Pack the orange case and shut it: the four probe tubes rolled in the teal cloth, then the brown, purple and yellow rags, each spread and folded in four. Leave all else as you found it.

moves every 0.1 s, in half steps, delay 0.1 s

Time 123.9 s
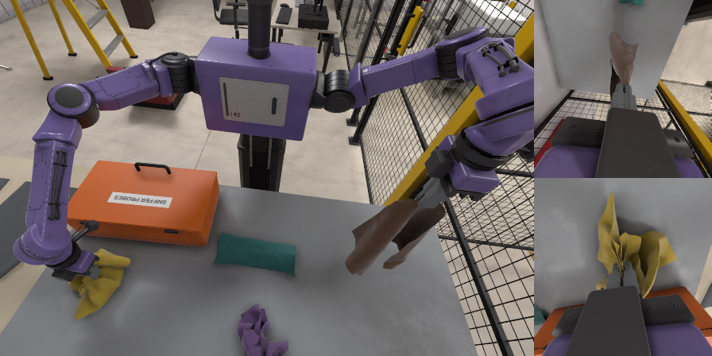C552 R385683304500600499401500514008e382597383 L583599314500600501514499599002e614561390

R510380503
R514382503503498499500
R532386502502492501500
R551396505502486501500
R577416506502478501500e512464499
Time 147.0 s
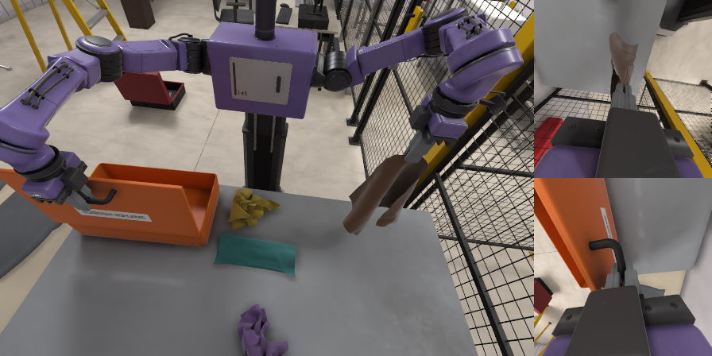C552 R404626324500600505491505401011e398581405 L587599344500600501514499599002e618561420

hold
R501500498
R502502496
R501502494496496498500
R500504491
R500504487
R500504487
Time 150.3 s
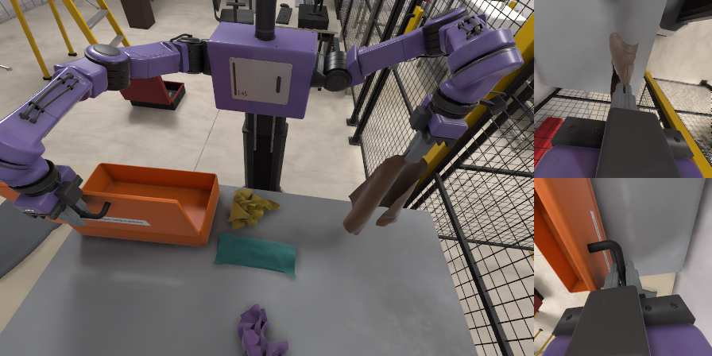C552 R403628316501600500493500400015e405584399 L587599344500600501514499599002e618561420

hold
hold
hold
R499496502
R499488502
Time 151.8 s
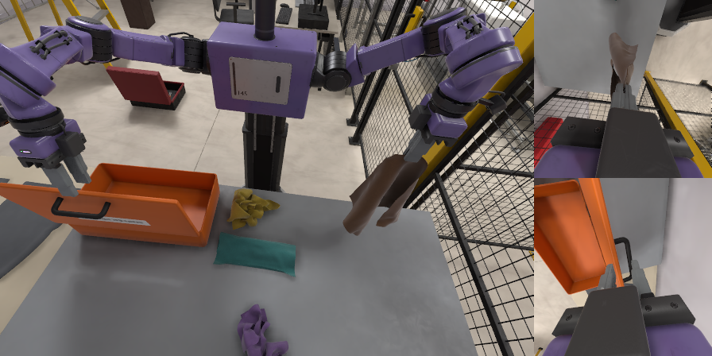C552 R410607325499597478493478403039e391574415 L587598344500600501514499599002e618561420

R566496583512500499508
R568498584512500499500
R571510573512500499505
R578526554512500499500
R584544532510502498505e516498481
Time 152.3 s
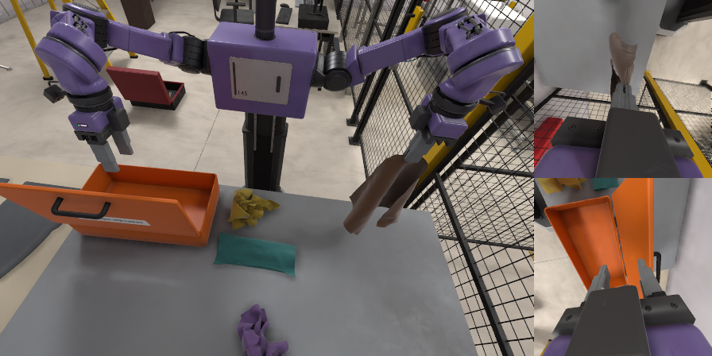C552 R428608343499599484493484401051e387569423 L587599344500600501514499599002e618561420

R588554516510502498500e522502468
R587558509510504498505e527504462
R586558506508502497500
R587558509508502497505
R586558511507502499500
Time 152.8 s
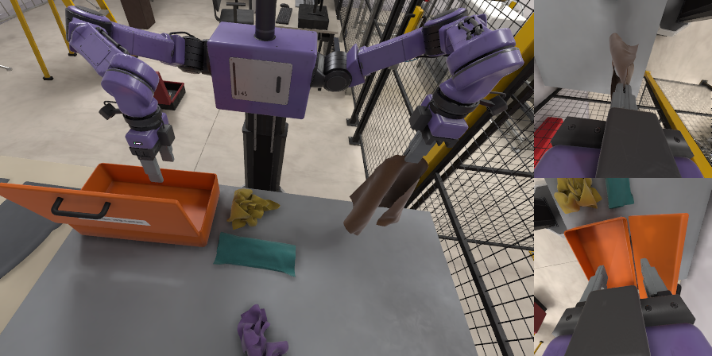C552 R447620346500600491491491401066e394569415 L587599344500600501514499599002e618561420

R587558509507504499505
R585558508505504498500e543508457
R586558506505502498505e546514456
R585558508505502498500e550516456
R584560505505502498503e555518456
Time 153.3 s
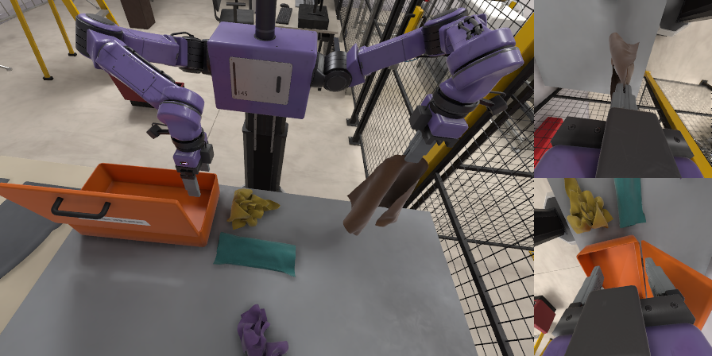C552 R467634347500600497489497401076e405571405 L587599344500600501514499599002e618561420

R581562497505502498500e558522455
R576566486e562528455
R569570473e564536455
R563572466e565542458
R561574461e565546463
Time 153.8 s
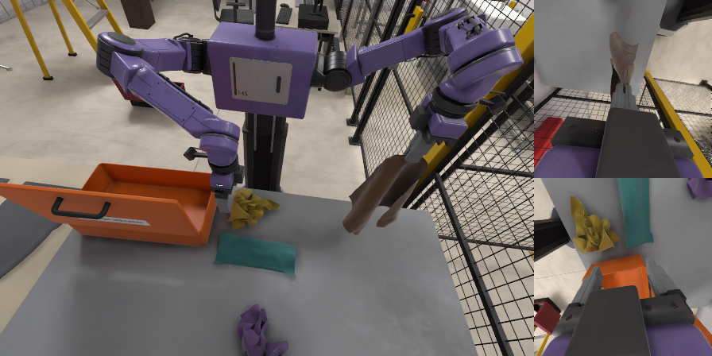C552 R484649344501600500488500401079e419577395 L587599344500600501514499599002e618561420

R561574461e568550466
R561574461e570554470
R560574463e572556475
R560574463e577560479
R552580467e571562486
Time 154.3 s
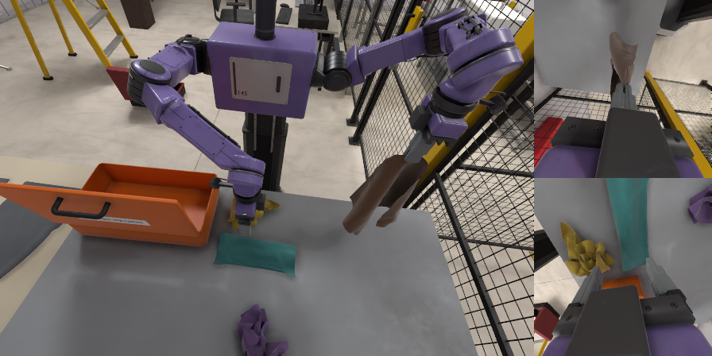C552 R497664336501600500488500401079e432587389 L587599344500600501514499599002e618561420

R537588474e558566490
R521588484
R509578491
R502560496
R499542497
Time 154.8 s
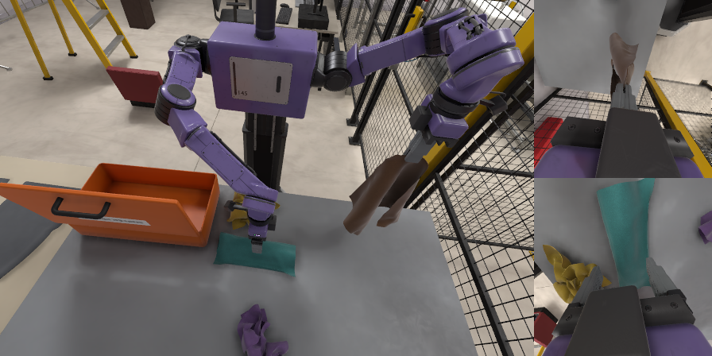C552 R504683332501600500488500401079e445601387 L587599344500600501514499599002e618561420

R498524499
hold
hold
hold
hold
hold
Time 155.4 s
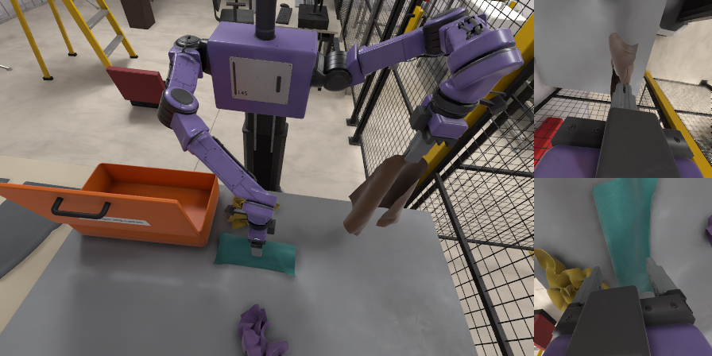C552 R503687332501600499488499401079e446604387 L587599344500600501514499599002e618561420

hold
hold
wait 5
R500500500
R500502500
R500506500
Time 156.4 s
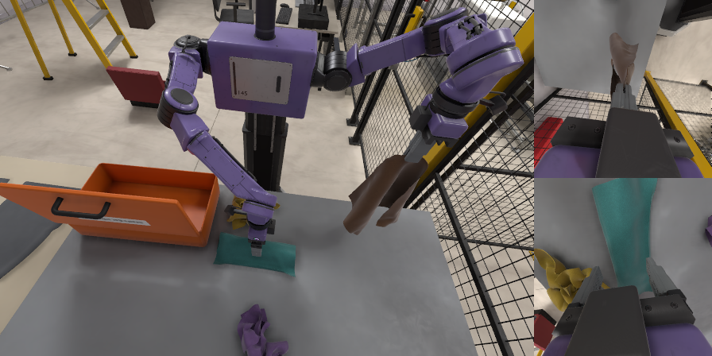C552 R503687332501600499488499401079e446604387 L587599344500600501514499599002e618561420

R498514499502502501500
R496524498
R495536496502502501497
R497550496
R497554496500502500500
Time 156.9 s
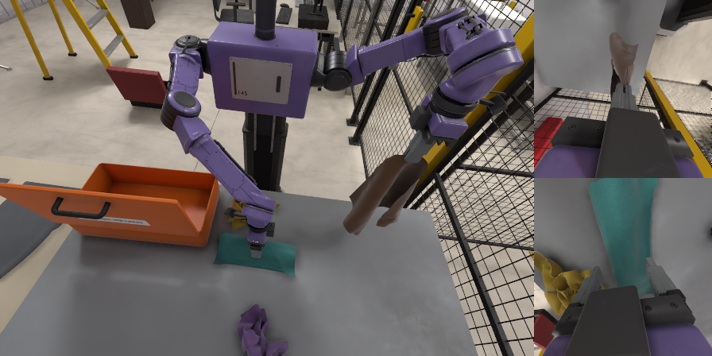C552 R503691331501600500487500401076e448606387 L587599344500600501514499599002e618561420

R498550499
R498538499
R500526500e508526502
R500516500
hold
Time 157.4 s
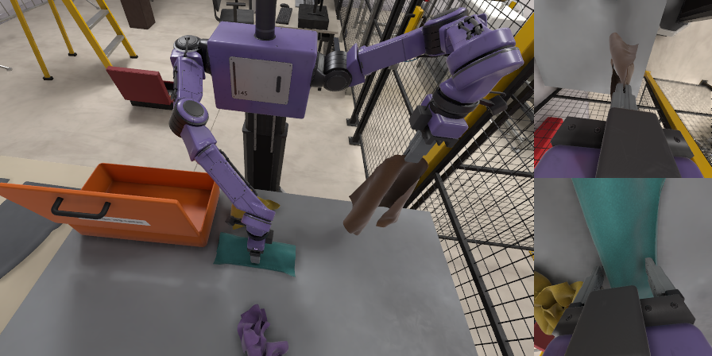C552 R503702331500600500486500401076e451614389 L587599344500600501514499599002e618561420

hold
hold
R500500500500500500493
hold
hold
hold
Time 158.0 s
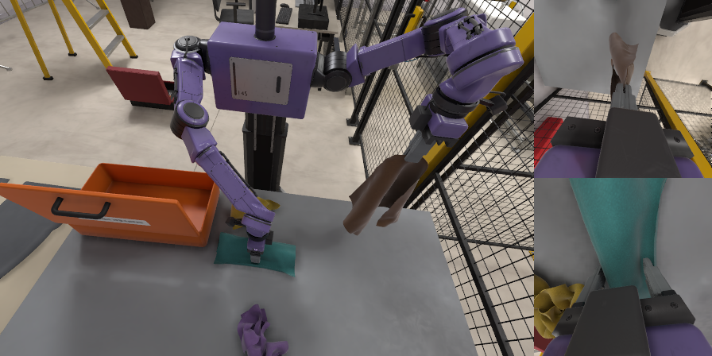C552 R503702331500600500486500401069e451615389 L587599344500600501514499599002e618561420

R500500500500500500493
hold
R498500499500500500497
hold
hold
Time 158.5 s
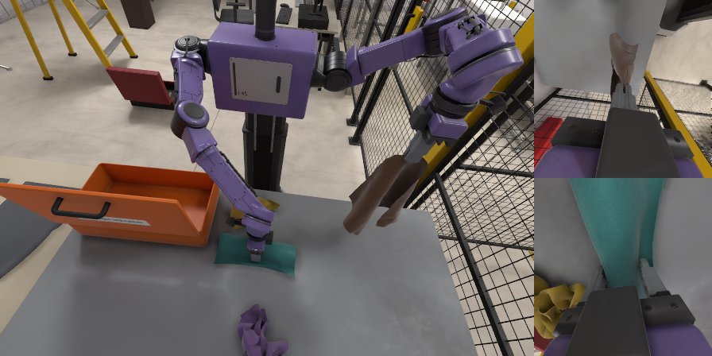C552 R503702331500600500486500401059e451615389 L587599344500600501514499599002e618561420

hold
R500500500500500500493
hold
R500500500500500500497
hold
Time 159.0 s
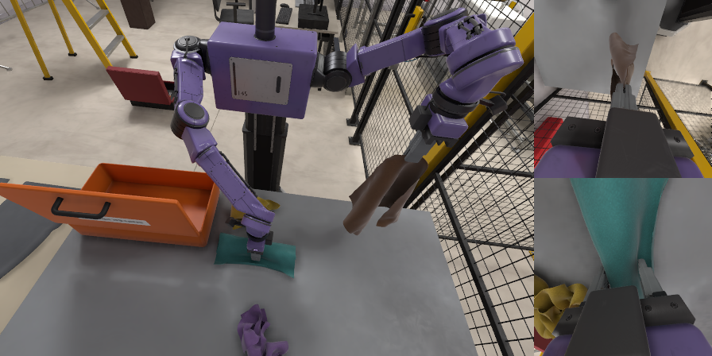C552 R503702330500600500486500401052e451615389 L587599344500600501514499599002e618561420

hold
hold
R500498500500500500494
hold
R501500498
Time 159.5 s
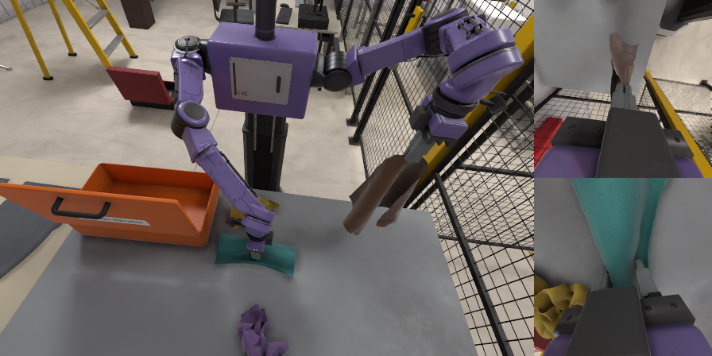C552 R503702330500600500486500401043e451615389 L587599344500600501514499599002e618561420

hold
R500500500500500500493
R498500499
hold
hold
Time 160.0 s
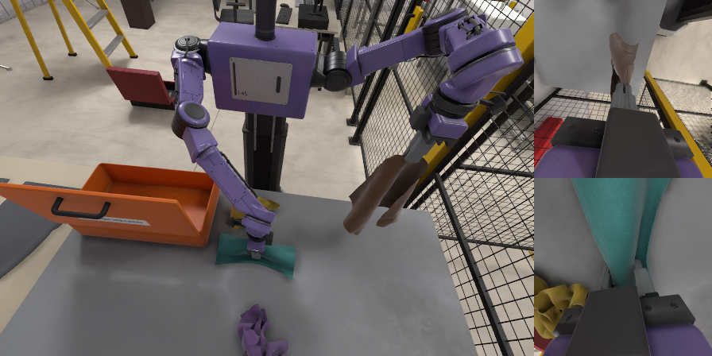C552 R503702330500600500486500401038e452615389 L587599344500600501514499599002e618561420

R500500500500500500497
R500500500500500500493
hold
R500500500500500500493
R501500498500500500504
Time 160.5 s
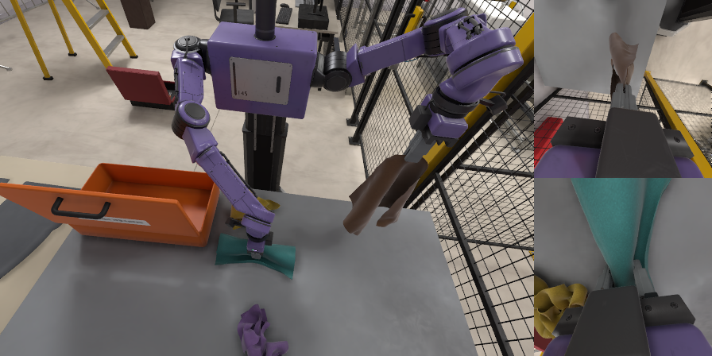C552 R503702330500600500486500401037e452615389 L587599344500600501514499599002e618561420

hold
hold
hold
R498502499
hold
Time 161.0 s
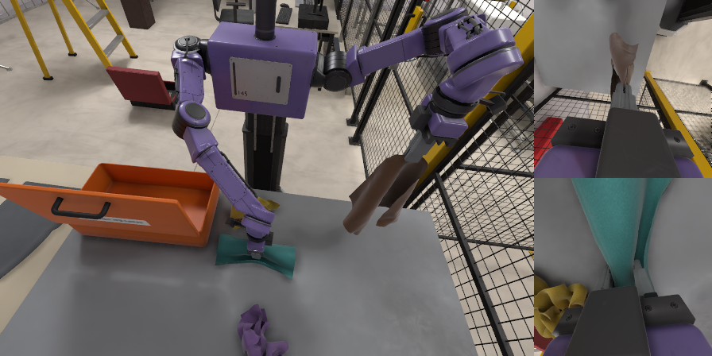C552 R503702330500600500486500401036e452615389 L587599344500600501514499599002e618561420

hold
hold
hold
hold
hold
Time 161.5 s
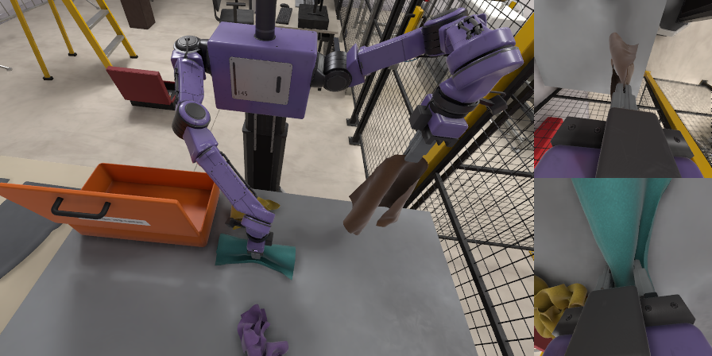C552 R503702330500600500486500401036e452615389 L587599344500600501514499599002e618561420

R500502500500500500504
R500500500500500500504
R500500500500500500504
hold
R500500500500500500504
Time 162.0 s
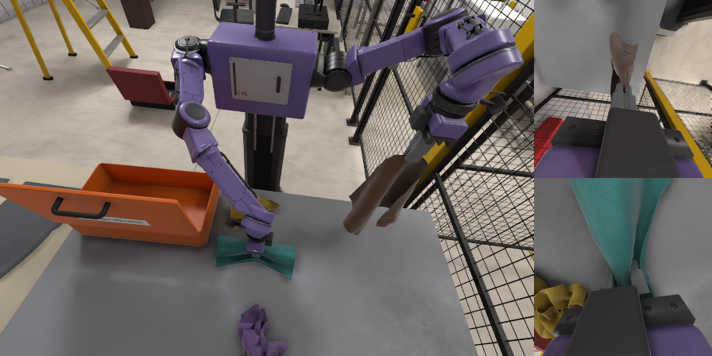C552 R502702330500600500486500401028e452615389 L587599344500600501514499599002e618561420

hold
hold
hold
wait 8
R499498502
R501496503
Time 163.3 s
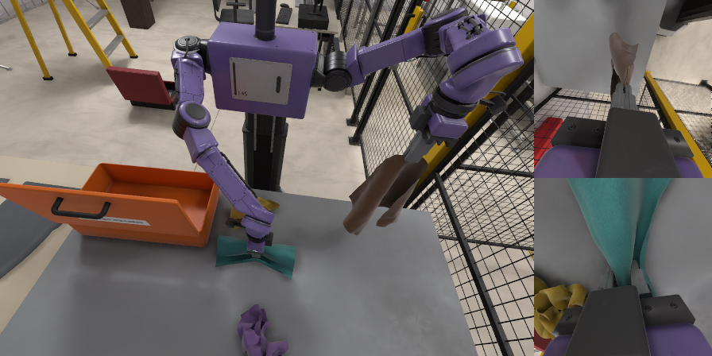C552 R502702330500600500486500401027e452615389 L587599344500600501514499599002e618561420

R501490503
R501484503
R499476502
R500472504499500502500
R499468506
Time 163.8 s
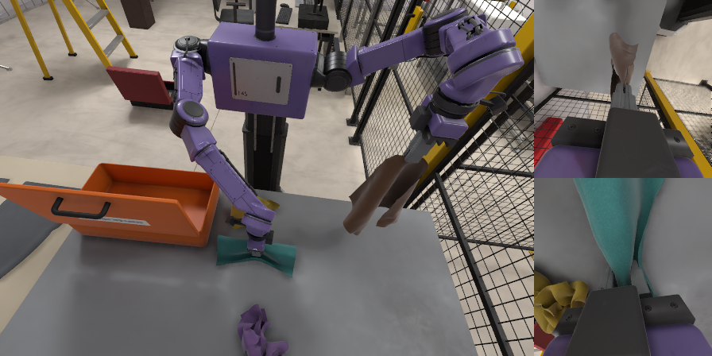C552 R503699330500600500486500401027e451613388 L587599344500600501514499599002e618561420

R498468508
R497470510
R497472512
R497472512
R497472512
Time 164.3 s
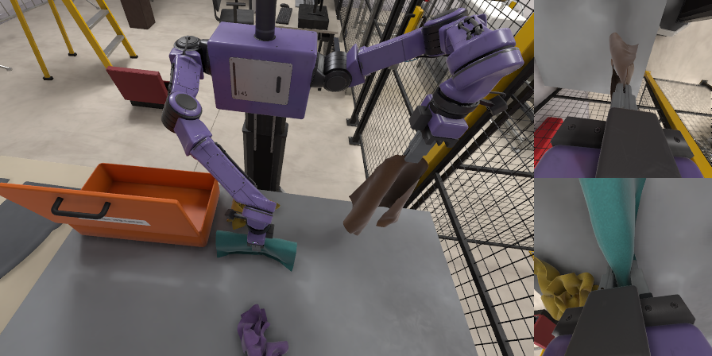C552 R502693332499600500486500401027e448607387 L587599344500600501514499599002e618561420

R497470512
R496472513
R497476512
R497480510e482492500
R497486505e488494501
